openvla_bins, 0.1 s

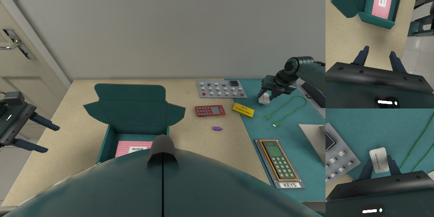R 508 -60 677, 9 46 89, 93 27 -23, 41. L -341 88 406, 41 57 71, -2 79 -62, 60. Base. Head 0 52. Camera 537, 0 -61 -79

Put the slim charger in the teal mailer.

128 118 115 128 128 128 91 128 128 128 128 128 128 139 128 128 128 128 128
